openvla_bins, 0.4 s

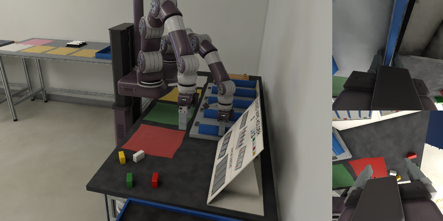R 76 38 1082, -1 90 44, -26 42 -87, 94. L 272 100 1353, 0 90 43, -26 42 -87, 33. Base. Camera 1567, 0 -90 -44

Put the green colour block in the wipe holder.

120 133 126 128 125 127 255 128 102 118 128 128 128 90 128 128 128
